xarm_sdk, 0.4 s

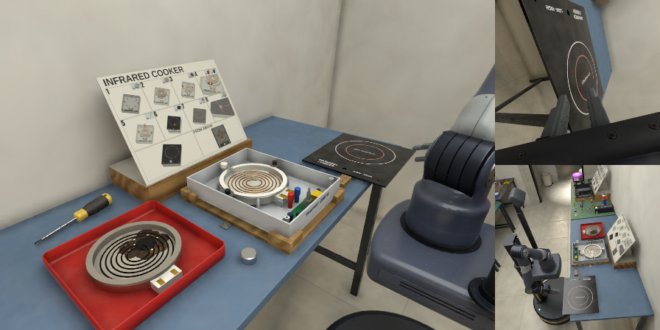R 184 -312 57, 92 0 -39, 39 1 92, 27. Base. Camera 41 719 466, 57 -69 -45, -77 -63 0
arm.set_servo_cartesian([183.9, -312.5, 56.9, 112.7, 0.5, 90.2])
arm.set_gripper_position(208)
base.move(0.0, 0.0, 0.0)

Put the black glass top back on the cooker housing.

arm.set_servo_cartesian([186.9, -310.4, 25.0, 100.5, 0.3, 89.7])
base.move(0.0, -0.1, 0.0)
